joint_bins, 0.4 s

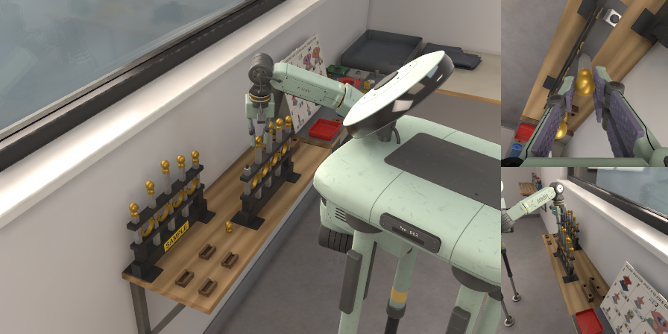R joints 75 114 -61 103 -67 109 -97, 641 -134 279, 11 -10 -99, 71 71 1, 22. Torso joints 583. Base. Camera -304 933 1096, 57 -62 -55, -74 -68 0

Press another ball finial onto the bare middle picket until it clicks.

129 125 125 133 126 125 130 86 128 128 128 128
